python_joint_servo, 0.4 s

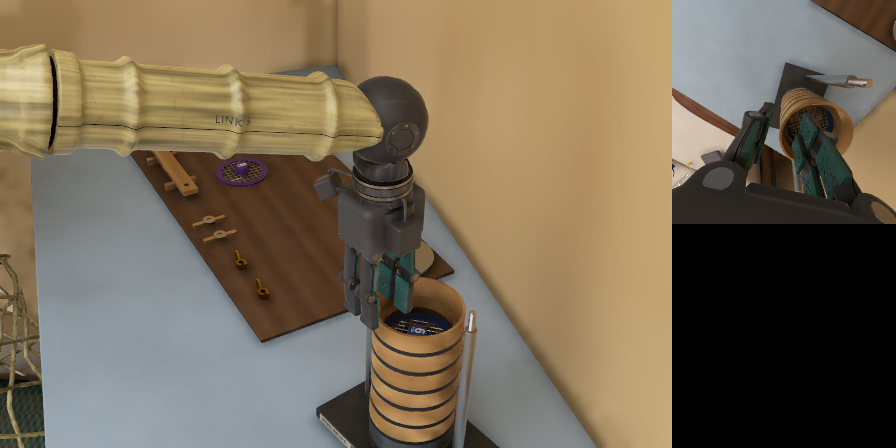R joints 133 51 35 88 -63 -74 -103, 789 -484 268, 0 1 -100, 84 54 0, 36. Torso joints 603. Base. Camera 693 -1276 942, 5 81 -58, 100 -6 0
arm.servo_j([2.328, 0.897, 0.614, 1.534, -1.093, -1.295, -1.797])
arm.gripper.move(0.036)
torso.move(0.603)
base.move(0.000, 0.000, 0.000)

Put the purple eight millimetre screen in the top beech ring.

arm.servo_j([2.432, 0.916, 0.589, 1.759, -1.115, -1.278, -1.507])
arm.gripper.move(0.037)
